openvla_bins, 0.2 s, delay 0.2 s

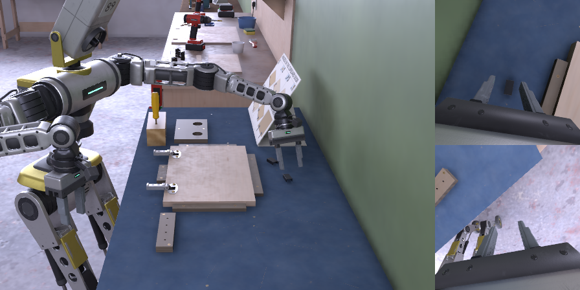R -341 163 1233, -1 92 39, -42 35 -84, 45. L 242 65 1720, 15 99 -2, -98 15 -14, 52. Base. Camera 1647, 1 -92 -40

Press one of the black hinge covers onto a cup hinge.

128 128 128 128 128 128 105 125 137 135 128 128 128 64 128 128 128
